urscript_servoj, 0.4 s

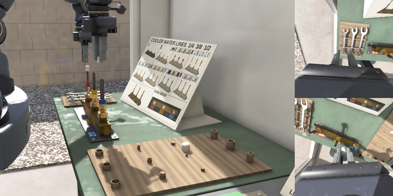R joints -37 48 15 82 -26 69 34, 396 124 1007, 0 0 -100, 48 -88 0, 17. L joints 34 24 -1 89 -20 57 -26, 409 492 949, -1 0 -100, 0 -100 0, 24. Torso joints 530. Base. Camera 195 -843 1131, 34 91 -26, 94 -35 1
servoj([-0.6513, 0.8422, 0.2610, 1.4387, -0.4538, 1.1984, 0.5890]) # right
rq_move(215) # right
servoj([0.5944, 0.4154, -0.0125, 1.5609, -0.3410, 0.9911, -0.4454]) # left
rq_move(199) # left
set_torso([0.530])
set_base([0.000, 0.000, 0.0000])

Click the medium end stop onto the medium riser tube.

servoj([-0.7117, 0.8998, 0.2618, 1.4051, -0.4502, 1.1821, 0.6462]) # right
rq_move(228) # right
servoj([0.5936, 0.4149, -0.0124, 1.5614, -0.3411, 0.9913, -0.4444]) # left
set_base([0.000, 0.000, -0.0001])
